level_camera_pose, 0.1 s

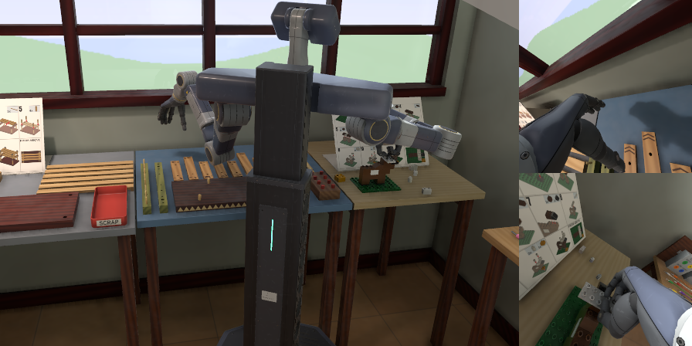R 509 688 1797, -2 99 10, 98 0 21, 0, tips 17 37 105, 19 57 107, 7 43 74, -10 41 66, -21 39 60. L -324 637 1974, 0 100 0, 68 0 -73, 96, tips 15 12 123, 21 -106 124, 4 -106 125, -13 -107 122, -28 -104 102. Base. Camera 804, 1 39 92, 100 -3 0
R627672699498599510598500521000t500500500i500500500m500500500r500500500l500500500 L419659743500600500568500427096t500500500i500500500m500500500r500500500l500500500 B500500500

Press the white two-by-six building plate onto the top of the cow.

R627674699497600510598501521002t500498502i499502501r500500499 L419659744500600500568500427096
